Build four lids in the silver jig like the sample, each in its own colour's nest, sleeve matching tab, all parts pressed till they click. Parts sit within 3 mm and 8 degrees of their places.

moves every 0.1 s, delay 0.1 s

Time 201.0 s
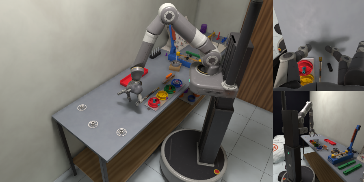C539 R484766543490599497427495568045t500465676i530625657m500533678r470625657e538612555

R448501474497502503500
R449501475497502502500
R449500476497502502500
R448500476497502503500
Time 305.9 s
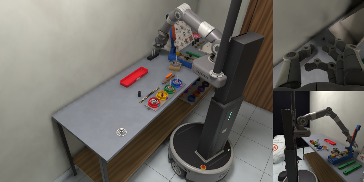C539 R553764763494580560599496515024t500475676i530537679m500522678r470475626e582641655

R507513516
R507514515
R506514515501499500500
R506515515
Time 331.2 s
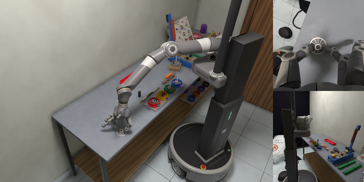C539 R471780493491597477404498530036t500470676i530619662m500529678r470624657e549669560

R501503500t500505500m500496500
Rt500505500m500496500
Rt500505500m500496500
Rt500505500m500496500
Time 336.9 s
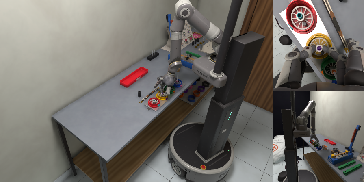C539 R549777584475597493471499596018t500481674i530597676m500522677r470595676e567611583

R500502501e500501495
R500497501e503497497
R500494501e504494498
hold
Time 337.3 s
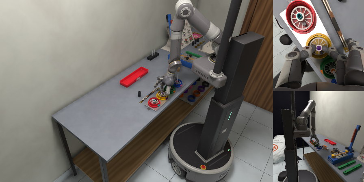C539 R549775585476597494471499596018t500479675i530597676m500521677r470595676e569610583

R500498500
R500499500
hold
hold
hold
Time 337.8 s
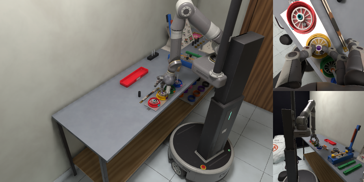C539 R549775585476597494471499596018t500479676i530597676m500521677r470595676e569609583

hold
R500501500t500505498m500493498
R500503500t500501500m500499500
Rt500498500m500501500
R500501500t500497500m500502500
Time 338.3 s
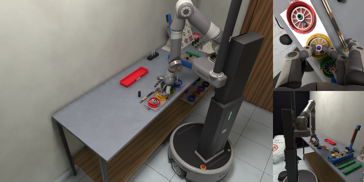C539 R549776585476597494471499596020t500479676i530597676m500522678r470595676e569610583

Rt500496500m500503500
R500499500t500493500i500508496m500505500r500509496
R500494500i500516491r500519490
R501488500i500516490r500520489
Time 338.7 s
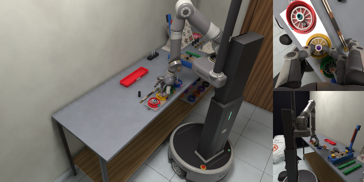C539 R549775585476597494471499596029t500474676i530601674m500526678r470599674e570609583

R501478500i500512491m500501500r500517488
R500471502i500506495r500512490
R499471512i500507495r500509492
R499474522r500507495
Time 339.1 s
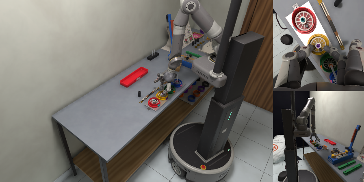C539 R549765586476597494471498596034t500471676i530611668m500527678r470619661e580599588

R497477527i500507495
R497485530i500505496
R497493532i500505496
R497496533i500506494
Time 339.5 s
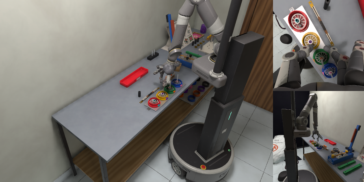C539 R548756598476597495471498596034t500471676i530619662m500527678r470625657e590594604

R498497534
R498499535i500504496
R497500536
R496500537500501500500
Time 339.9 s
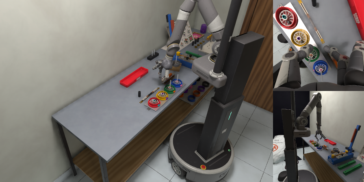C539 R546755613476597494471499596034t500471676i530620661m500527678r470624657e596596621

R497500541500506500500
R498500546500512501500
R496500553500519502500
R496500558501525501500
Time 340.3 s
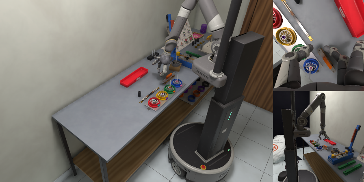C539 R545755633475597497484499599034t500471676i530620661m500527678r470624657e603599634

R496500560501527501500
R495500560502528502500i500505496
R495500561502529502500
R494499561502528501500
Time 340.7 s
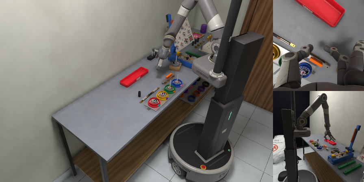C539 R542756660474596509526498596034t500471676i530622659m500527678r470624657e601602637

R495499561502528501500e486511503
R495499561503529501500e483513502
R494500560503529500500
R493500561503528500500
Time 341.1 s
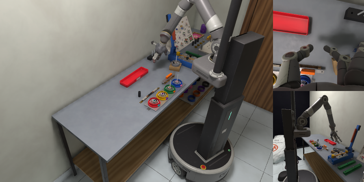C539 R540756688480596521565497576034t500471676i530625657m500527678r470624657e596608640

R493500561503528500500
R493499561503528500500
R493499560503528500500
R493500560503528500500e477537511
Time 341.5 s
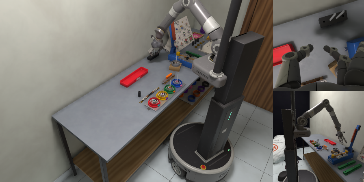C539 R538755715492595530591495541034t500471676i530625657m500527678r470624657e586620644

R493502556503526499500e480540513
R494503550503523499500
R495506537503517500500
R497510522502511500500
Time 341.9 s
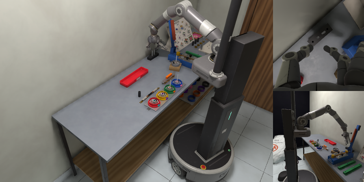C539 R535757739505594533600494503034t500471676i530625657m500527678r470624657e579638650

R498508511501506500500
hold
R500500500
hold
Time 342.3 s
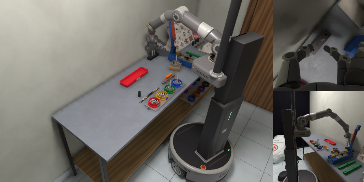C539 R534759743508594533600494495034t500471676i530625657m500527678r470624657e577643651

hold
hold
hold
R501510500t500502500m500498500
R501521501t500505500m500495500
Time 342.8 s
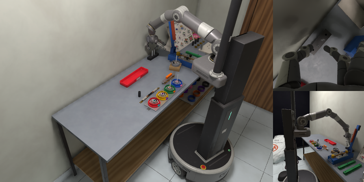C539 R534760743507594534600494496034t500471676i530625657m500527678r470624657e577644651

R501526501
R500525500t500505500m500495500
R500521500t500505500m500495500
R500515500t500505500m500495500
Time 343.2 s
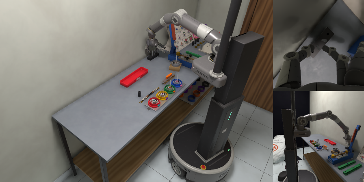C539 R535771743508594534600493495023t500476676i530625657m500522678r470624657e576651653

R500509500t500505500m500495500
R500504500t500505500m500495500
Rt500505500m500495500
Rt500505500m500495500
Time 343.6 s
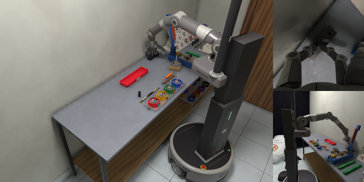C539 R535774744508594534600494495012t500481676i530625657m500516678r470624657e575653653

Rt500505500m500495500
Rt500505500m500495500
R500498500t500501499m500498499
R500490500t500504498i500497502m500492496r500498502
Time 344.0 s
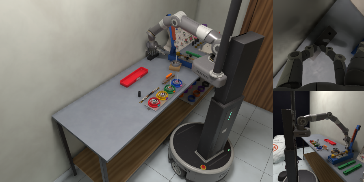C539 R535774744507594534600494495005t500485676i530625657m500513679r470624657e575653653

R500480499500499500500t500507496i500493506m500487493r500493506
R501472492500494500500t500509496i500493506m500486494
R502470484500488500500i500492506r500492507
R504475471500481499500i500492506r500492506
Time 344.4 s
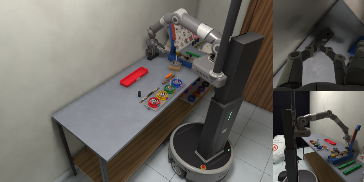C539 R535767742506594534600494500003t500485675i530620661m500512677r470619662e577645652

R505482459500476499500i500492506r500492506
R505489450500473500500i500492505r500493505e521454487
R506495445499471500500i500492505
R507499443499471500500i500492505
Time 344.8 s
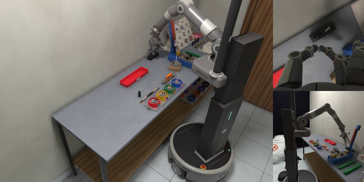C539 R537758722492593535592493540003t500485675i530609669m500512677r470608671e586620644

R506501443499471500500i500492505r500501499
R506501442499470499500i500492504
R506500444499470499500
R506501444499470500500
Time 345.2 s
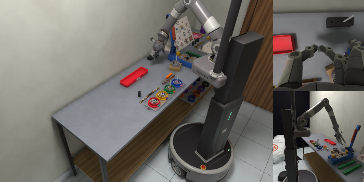C539 R539757696478593528564492577003t500485675i530599674m500512677r470604673e594609640

R506501444499470500500i500496502
R505501444498470500500
R505501444498470499500
R506501445499470500500
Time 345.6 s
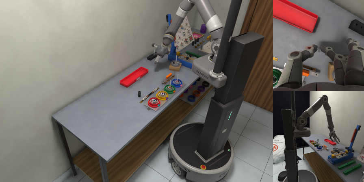C539 R541757671468594514522493597003t500485675i530595676m500512677r470603673e602603640

R505501444499470500500
R504501444499470500500
R504502445499470499500
R504502445499470499500
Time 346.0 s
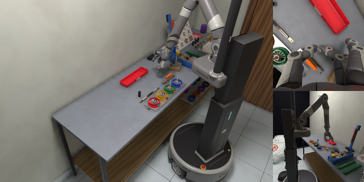C539 R544757645465594499475492597003t500485675i530594677m500512677r470603673e607602641

R504501444499470500500
R504501444499470500500e507510516
R504501444499471499500e505514519
R503502444499470499500e499517519
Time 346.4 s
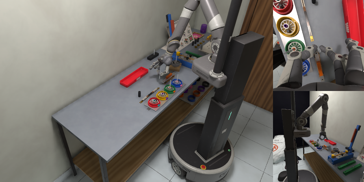C539 R546757620470594483434492575003t500485675i530594677m500512677r470603673e608604645

R503502444499470500500e493519517
R502503446499472500500e487519513
R502504451499474500500e482519509
R502507463499480499500e481518506
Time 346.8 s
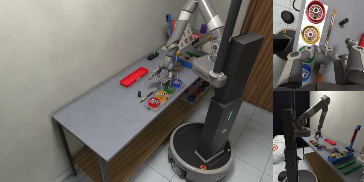C539 R548758595481594471408493539003t500485675i530594677m500512677r470603673e602611649

R501510476499487499500e483516503
R501508488499493500500e489511502
Re497505502
R500500500500500500500
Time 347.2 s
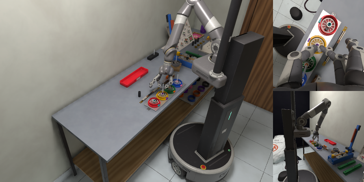C539 R548761586487594468403494522003t500485675i530594677m500512677r470603673e597616649

hold
hold
hold
hold
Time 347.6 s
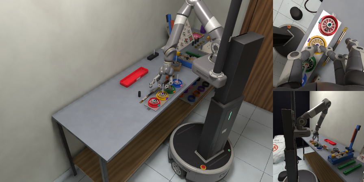C539 R548761586487594468403494522003t500485675i530594677m500512677r470603673e597616649

R501503499500500501500
R501505499
R500506499501500501500
R500506500
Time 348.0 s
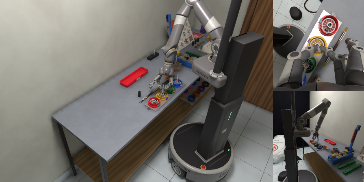C539 R548763585485594468403492522003t500485675i530594677m500512677r470603673e594615646

R500505500500500500500
R500505500
hold
hold
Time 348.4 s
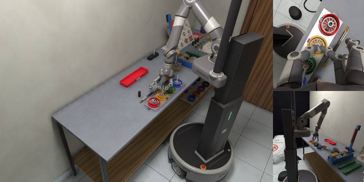C539 R548766585486594468403492522003t500485675i530594677m500512677r470603673e591615644

hold
hold
R500502501t500507497m500490496r500504498
R500503500t500502499m500497499r500501499
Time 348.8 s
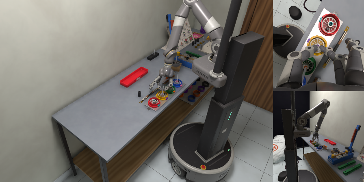C539 R548766585486594468403492522003t500485675i530594677m500512677r470603673e591615644

R500503500t500499500m500501500r500499500
Rt500498500m500502500r500499501
Rt500497500m500503500
Rt500497500
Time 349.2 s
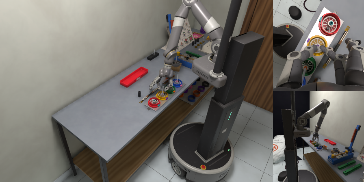C539 R548767585485594468403492522007t500483675i530594677m500514678r470604673e590615644

Rt500497500i500504498m500503500r500502499
R500497500501500500500i500516491r500511493
R500486499505500499500i500519489m500502500
R500475498509500498500t500499500i500519488r500514489e507473476
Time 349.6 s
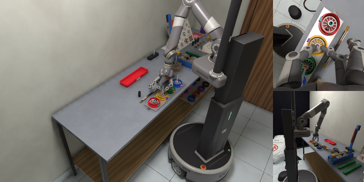C539 R548764585486595471403492522013t500481675i530607670m500517678r470610669e591612641

R500472498511500498500i500515489m500501500r500510492e510471473
R500475499510500498500i500512491r500507494e510476476
R500486500506500499500e506487486
R500496500i500504496r500505496e501497497
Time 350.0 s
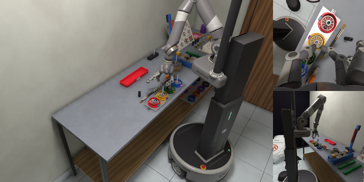C539 R548754585488598485403491521014t500480675i530623658m500518678r470615665e595602631

hold
R500500500i500501499r500504497
Rt500502500i500503497m500497500r500507494
Rt500504500m500496500
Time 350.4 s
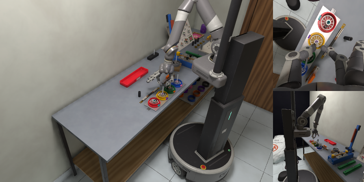C539 R548754585488598485403491521014t500480675i530621660m500517678r470620661e595602631

R500501500m500496500
Rt500504500m500495500
Rt500504500m500495500
Rt500504500
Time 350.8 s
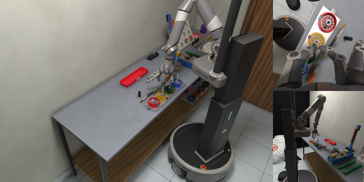C539 R548754585488598484403491521005t500484675i530620661m500513678r470624657e594602631

R501501500t500504500m500495500
R501504500t500504500m500496500
R500506499t500504500
R500508499t500506497i500503497m500489495r500499501
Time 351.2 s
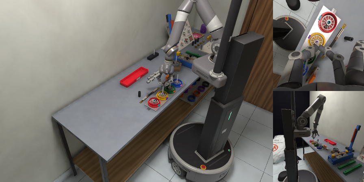C539 R548756585488598484403491521000t500488676i530620661m500509678r470625657e593603630

R501510500t500504498i500498502m500492496r500493506
R502509501i500499501r500494505
Rr500496503
Ri500502499
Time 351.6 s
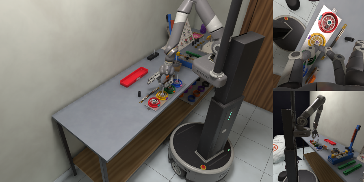C539 R548757585487598484403491520000t500489675i530619662m500509677r470618662e591602629

R500507500r500499501
hold
hold
R499511502r500500499
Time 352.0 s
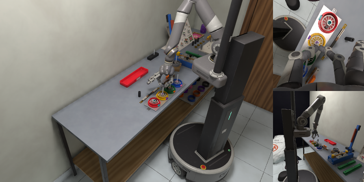C539 R548757585487598484403491520000t500489674i530619662m500509677r470618663e591602628

R499516503
R499516503
Rm500489498r500501500
hold
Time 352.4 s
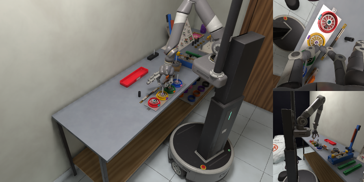C539 R548758585486598484403490520000t500491673i530619662m500513677r470619662e590603628

hold
Rr500500499
hold
R500513501m500490499
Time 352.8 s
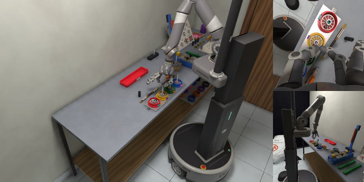C539 R548758585486598484403490520000t500491673i530619662m500513677r470617664e591603628

R501509500t500501500m500496500r500503498
R501503500t500499500i500501500m500500501r500504497
R501496500t500498500i500501500m500502500
R500490500t500497500m500504500
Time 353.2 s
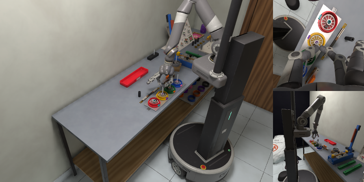C539 R548756585488598484403491521000t500489673i530619662m500513677r470618663e592602629

R500483505500503499500t500496500m500505500
R500479514500508500500t500486501i500502499m500512500r500503497
R499483532499516500500t500484502i500503497m500511501r500504496
R499490548498524500500t500486502i500504496m500509501r500505496
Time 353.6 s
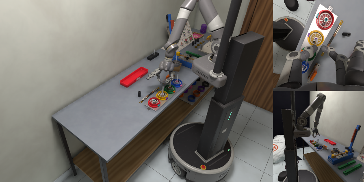C539 R548748592486598486406491534020t500479674i530620661m500523677r470618662e603598633

R498496558498529501500e528497515
R499499561498531501500t500495501i500503498e523499513
R499500562499531501500r500505496e518499509
R498500562499531501500m500501500e514499506
